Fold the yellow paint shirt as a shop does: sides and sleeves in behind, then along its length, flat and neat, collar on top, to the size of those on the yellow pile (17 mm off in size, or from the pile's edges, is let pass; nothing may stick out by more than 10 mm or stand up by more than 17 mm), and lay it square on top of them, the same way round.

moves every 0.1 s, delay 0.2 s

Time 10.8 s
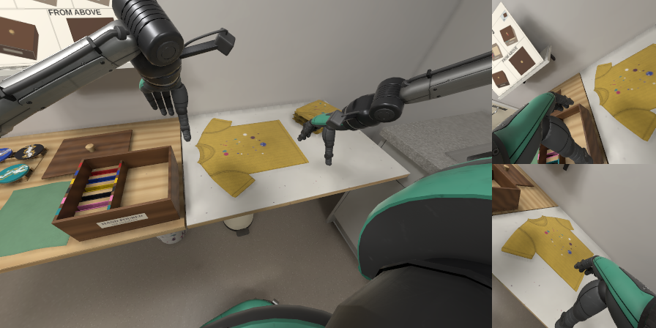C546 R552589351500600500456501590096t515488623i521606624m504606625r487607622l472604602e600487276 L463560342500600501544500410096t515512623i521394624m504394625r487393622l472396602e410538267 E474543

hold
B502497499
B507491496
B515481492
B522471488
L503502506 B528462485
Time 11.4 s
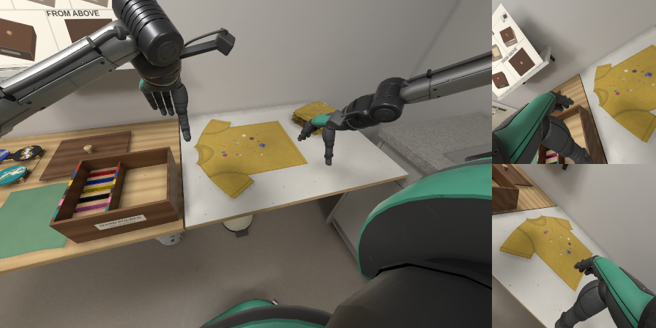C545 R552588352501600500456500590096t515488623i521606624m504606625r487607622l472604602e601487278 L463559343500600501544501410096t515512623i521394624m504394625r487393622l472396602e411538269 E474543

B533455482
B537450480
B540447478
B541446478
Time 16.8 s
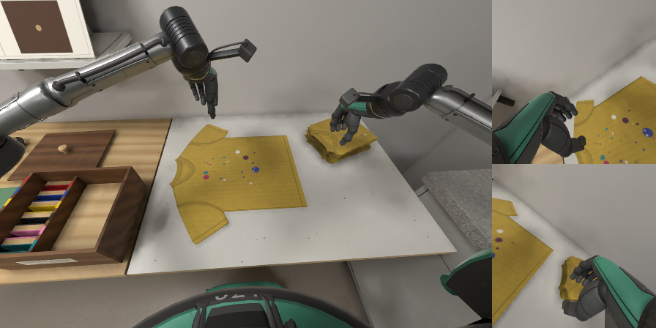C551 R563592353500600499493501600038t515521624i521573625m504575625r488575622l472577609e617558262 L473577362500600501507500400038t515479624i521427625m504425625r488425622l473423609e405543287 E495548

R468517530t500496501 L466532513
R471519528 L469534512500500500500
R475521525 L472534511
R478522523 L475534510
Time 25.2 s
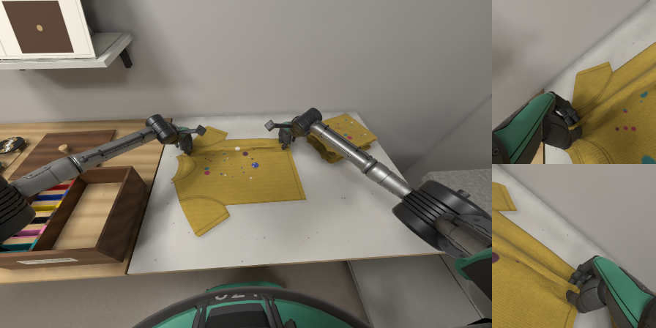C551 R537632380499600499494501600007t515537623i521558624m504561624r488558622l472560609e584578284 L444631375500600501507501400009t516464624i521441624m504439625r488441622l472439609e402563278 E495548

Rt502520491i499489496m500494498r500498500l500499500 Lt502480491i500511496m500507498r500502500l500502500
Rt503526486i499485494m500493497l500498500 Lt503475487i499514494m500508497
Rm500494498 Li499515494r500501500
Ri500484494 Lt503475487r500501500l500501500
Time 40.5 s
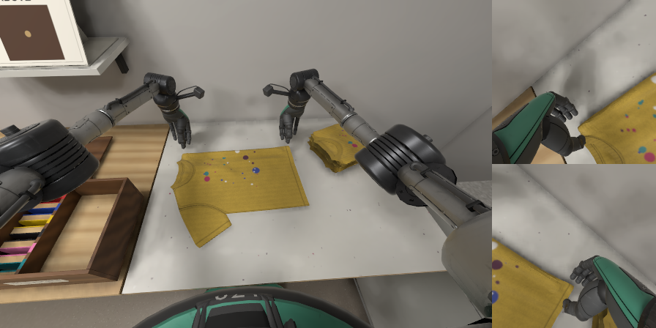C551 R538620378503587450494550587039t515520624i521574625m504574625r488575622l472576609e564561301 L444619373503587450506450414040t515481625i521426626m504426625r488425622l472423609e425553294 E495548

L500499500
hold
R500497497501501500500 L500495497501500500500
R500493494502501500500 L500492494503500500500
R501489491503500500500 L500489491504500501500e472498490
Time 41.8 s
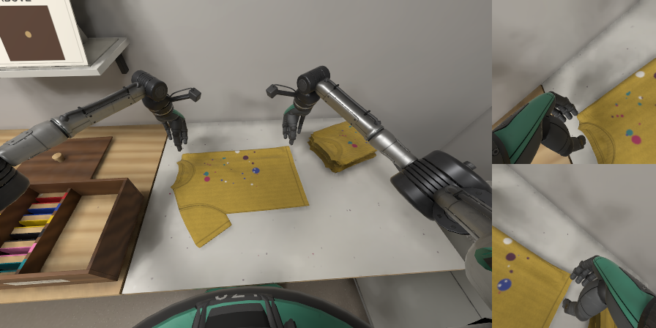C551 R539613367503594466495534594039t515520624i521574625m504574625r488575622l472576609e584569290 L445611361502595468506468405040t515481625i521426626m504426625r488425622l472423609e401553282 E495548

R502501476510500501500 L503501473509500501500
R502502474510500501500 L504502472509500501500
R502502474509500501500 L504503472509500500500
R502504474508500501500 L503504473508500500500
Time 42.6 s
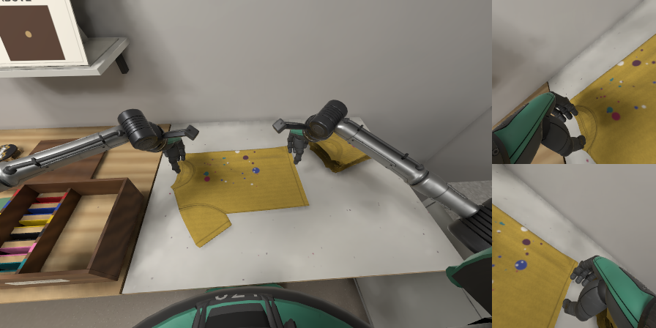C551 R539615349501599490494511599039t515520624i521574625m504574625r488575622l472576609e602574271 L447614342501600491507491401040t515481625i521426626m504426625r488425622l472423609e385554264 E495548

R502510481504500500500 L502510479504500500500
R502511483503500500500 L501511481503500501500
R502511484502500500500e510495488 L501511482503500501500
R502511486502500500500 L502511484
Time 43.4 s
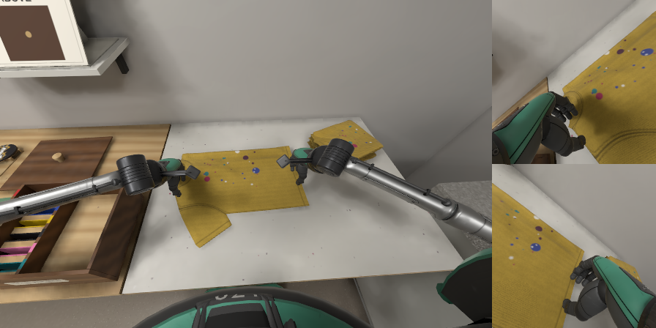C551 R541624336501600498494502600039t515520624i521574625m504574625r488575622l472576609e610572260 L448622328500600500507500400040t515481625i521426626m504426625r488425622l472423609e380556255 E495548

hold
R500500500
hold
L500500500
R501503499 L500503499
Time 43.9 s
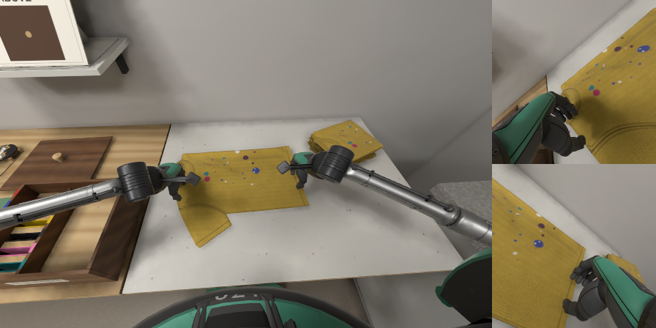C551 R541625334501600498494502600039t515520624i521574625m504574625r488575622l472576609e610572259 L448624326500600500507500400040t515481625i521426626m504426625r488425622l472423609e380557254 E495548

R502506499 L500506498501501500500
R503511498 L501510497
R503513497501499501500 L501513497
R502512496 L502513497
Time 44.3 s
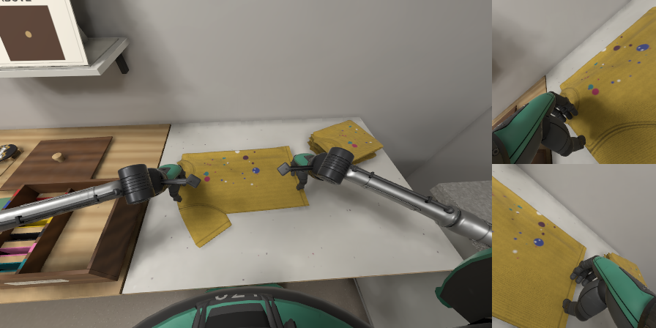C551 R542627334501600498494502600039t515520624i521574625m504574625r488575622l472576609e611572258 L448626326500600501506501400040t515481625i521426626m504426625r488425622l472423609e380557254 E495548

R502508497 L501509498
L500504498
R501501500
R500500500 L500500500
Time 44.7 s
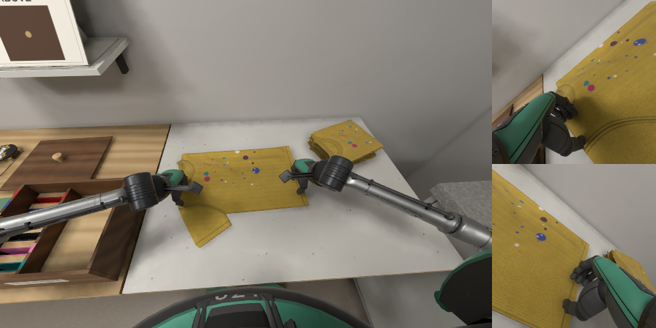C551 R542631333500600499493501600039t515520624i521574625m504574625r488575622l472576609e611572256 L449630325500600500506500400040t515481625i521426626m504426625r488425622l472423609e381559253 E495548

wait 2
R500501500 L500500500
R500502500 L500502500
R500503500 L500503500
R500503500 L500503499
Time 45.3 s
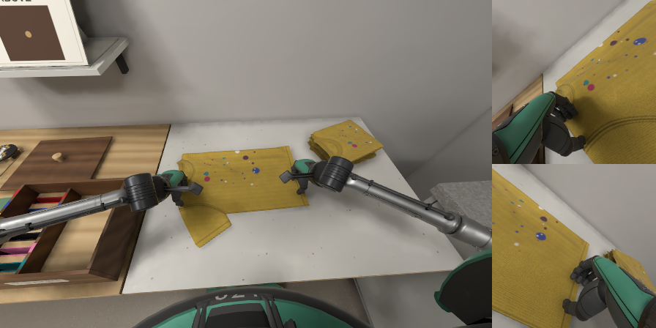C551 R542631333500600499493501600039t515520624i521574625m504574625r488575622l472576609e611572256 L449630325500600500506501400040t515481625i521426626m504426625r488425622l472423609e381559253 E495548

R500503500 L500503500501500499500
R500503499 L500503500
R500504499 L500503500500500500500
L500504500
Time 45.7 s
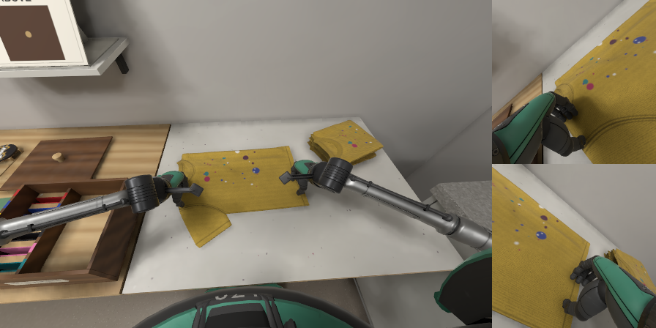C551 R542632333500600499493501600039t515520624i521574625m504574625r488575622l472576609e611573256 L449631325500600501506501400040t515481625i521426626m504426625r488425622l472423609e381560253 E495548

hold
L500503500i500499500
hold
Rt500499501m501501501
hold
Lt500500499
Lm500499500
Rt500501500i500499500m500499500r500498500l500498500 Lt500498500i500501500m500501500r500502500l500502500
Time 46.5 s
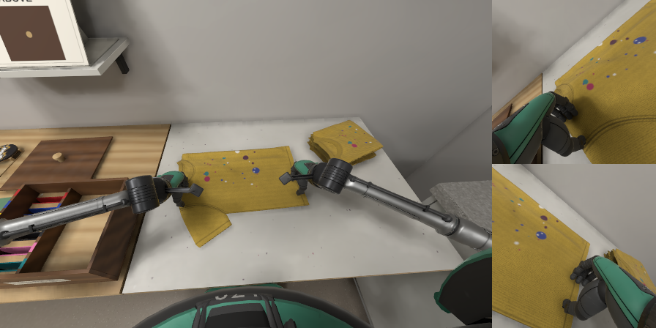C551 R542632333500600499494501600039t515520625i521574625m504574625r488575622l472576609e611573256 L449631325500600501506501400040t515481624i521426625m504426625r488425622l472423609e381560254 E495548

Rt500505499r500494500l500494500 Lt500493500i500503500r500506500l500506500
Rt501510498i500496499m500498499 Lt501485498i500507499m500504500
Rt501513497i500494499m500497499 Lt502478495i500511498m500506499r500504500l500504500
Rt501511498m500497500 Lt501484496i500510498m500506499r500504500l500503500
Rt501514496i500492499m500495500r500498500l500499500 L500503499t500494499m500504500r500505500l500505500
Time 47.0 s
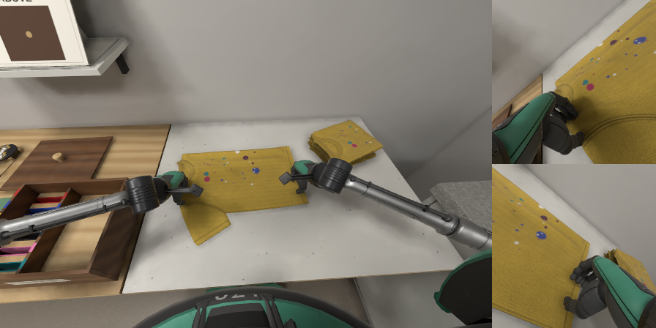C551 R542632333500600499493501600028t516528623i521571624m504572624r488569622l472571609e611573256 L449632325500600501506501400020t516467622i521433624m504430624r488431622l472429609e381560253 E495548

Rt501510498l500498500 Lt499503502i500501501r500505500l500505500
R500503499t500503500i500496500r500497500l500497500 L500503499t499506502m500501501r500504500l500504500
Rt499496502m500499501r500496500l500496500 Lt499506502i500499501r500503500l500503500
R500503499t499494502i500501501r500496500l500496500 Lm500501501r500503500l500503500
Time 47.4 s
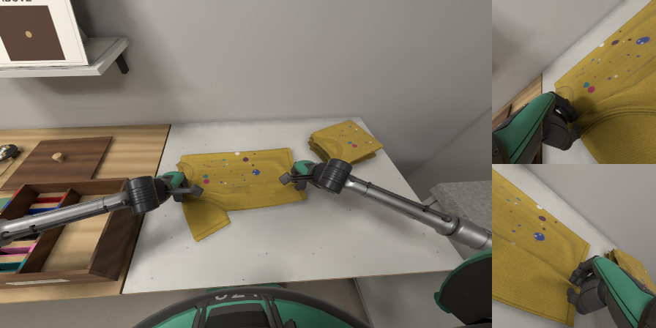C551 R542633333500600499493501600010t517540621i521564624m505567624r488567622l472569609e611573256 L449632325500600502506502400012t516463622i521438624m504435624r488437622l472435609e381560253 E495548

Rt499495502r500497500 Lt500504501
Rt499495502r500499500l501500500 Lt500504501i500498501m500499501r500499500l500499500
R500504499t500493502i500503501m499502501r500503500l500503500 Lt500506501i500496501m500497501r500495500l500495500
Rt500491501i500504501r500506500l500505500 Lt500507501i500494501m500496501r500492500l500492500
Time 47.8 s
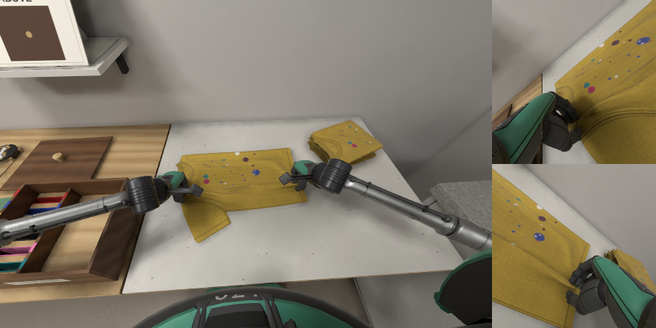C551 R542632333500600500493500600015t515534623i521564624m505566624r488563622l472565609e611573256 L449632325500600502506502400015t515467623i521438624m504436624r488439622l472437609e381560254 E495548

Rt500491501i500504501m500503501l500505500 Lt500507501m500496501
Rt499492501i500505501 Lt500507501i500494501m500496501
R500503500t500497501i500502501m500500501r500499500l500499500 Lt500503501i500497501m500498501r500501500l500502500
Rt500503500i501500500r500494500l500494500 Lt500496500i500501500m500501500r500506500l500507500
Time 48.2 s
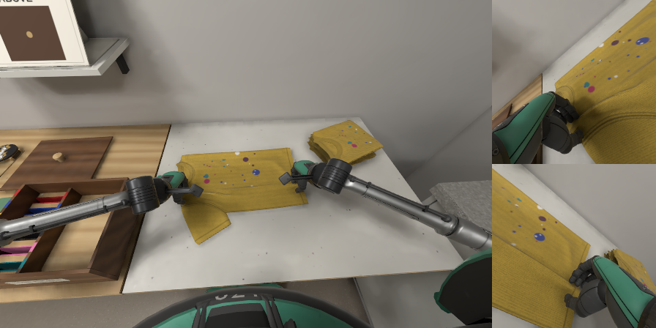C551 R542632333500600499493501600024t515527624i521566625m504567625r488569622l472571609e611573256 L449632325500600502506502400024t515472624i521434625m504433625r488432622l472429609e381560254 E495548

R500504500t501509498i500497499m500499500 L499503500t501490498i500504499m500502499r500506500
Rt501513497i500495499m500498499l500496500 Lt501485496i500507498m500503499
Rt501511497 Lt501487496m500503499
Rt501514495i500493498m500497499r500499500 Lt501486495i500507498m500504499r500501500
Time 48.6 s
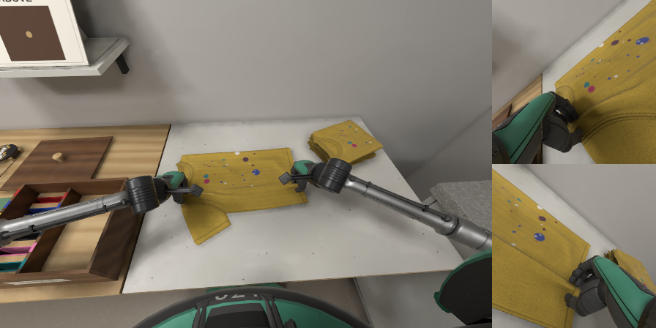C551 R542632333500600499493501600015t516535623i521564624m504565624r488563622l472565609e611573256 L449632325500600501506501400013t516464622i521437624m504435624r488437622l472436609e381560253 E495548

Rt501511496i500493498m500496499r500498500l500498500 L500503499t501491497r500502500l501501500
Rt500505499i500496499m500498500 Lt500496499i500504499m500502500
Rt500501501i500497500 Lt500499500i500503500r500502500l500502500
Rt499498501i500498500m500500501r500498500l500498500 Lt500502501i500502500m500501501
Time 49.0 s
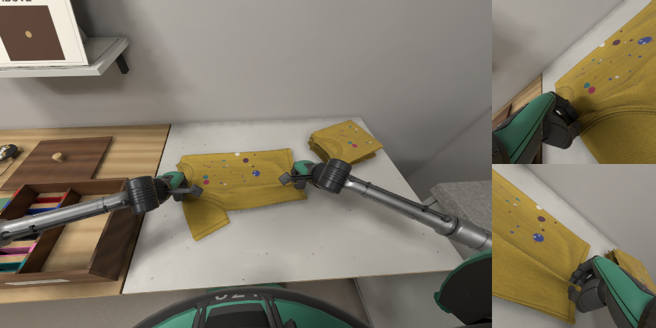C551 R542633333500600499493501600002t516544621i521560624m504562623r488561622l472563609e611573256 L449632325500600502506502400003t517457620i521440624m504438623r488440622l472438609e381560253 E495548

R500503499r500498500 Li500502500l500502500
Rt500498501r500498500l501498500 L500504499t500498500i500503500m500501500r500501500
R500504499t500500501m500499500 Lt500495499i500504499m500502500r500501500
Rt501508497i499495499m500498500 Lt501487495i500508498m500504499r500501500l500501500
Rt502516493i499490497m500495499r500499500l500499500 Lt501483492i499511496m500506498r500502500
Rt503522489i499487495m500494498 L500503499t502479489i499514495m500507498l500502500
R501503499t503522489i500486495m500494498r500499500l500499500 Lt502478489i499515495r500502500
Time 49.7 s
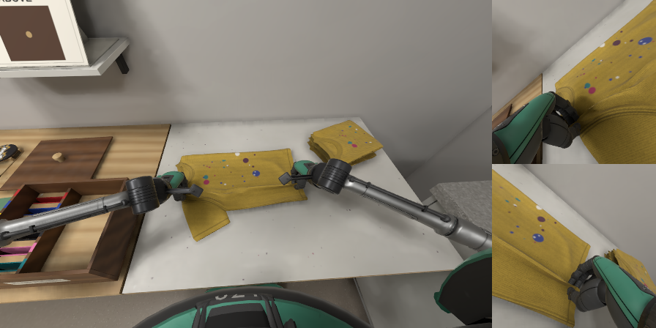C551 R542633333499600500493500600000t516543621i521558624m504559623r488558622l473560609e611573256 L449632325500600502506502400001t517457621i521441624m504440624r488442622l472440609e381560253 E495548

Rt503523488i500485495r500498500l500499500 L500504499m501507498
Rt503523488m500495499l500498500 Lt503477488i500516494m501508497r500502500l500501500
R500504499i498484494m501494498r500498500l500498500 Lt503476488i500517494l500502500
Rt503524488i498483494r500498500l500498500 Lm500508497
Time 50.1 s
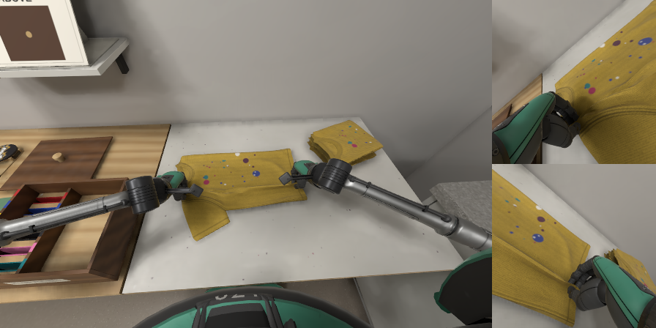C551 R542633333499600499494500600000t516544621i522558624m504557623r488557622l473559609e611573256 L449632325500600502506502400001t516457621i520441624m504441624r488444622l472442609e381560253 E495548

Rt503524487l500498500 Li499517493m500509497r500501500
Ri499482493m500494498 Lt502475487i499518493r500502500l500501500
Rt503525487r500499500 L500504499l500501500
R501502500l500499500 L500502500498500500500l500501500
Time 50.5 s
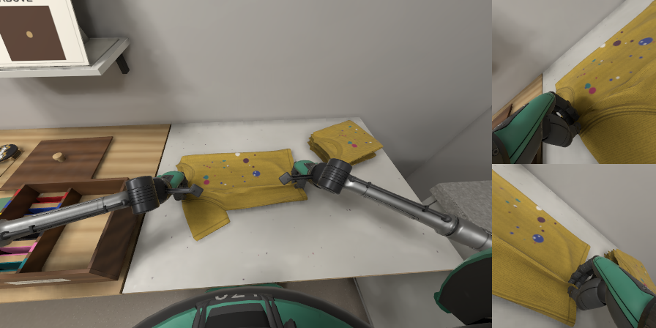C551 R542632333499600500493500600000t515544621i520558625m504556624r488554622l472556609e611573256 L449632325500600502506502400000t517457622i522442625m504442625r488446622l472444609e381560254 E495548

R501498500m500494498r500499500 L500499500497499500500t502474486m501510496l500501500
R501495502500500499500m500493497r500499500 L500495501r500501500
R500491502t504525486i501481492l500499500 L500491502i497518492l500501500
R500488503r500499500 L500488503
R500486503 L500487503t502474486i497519492
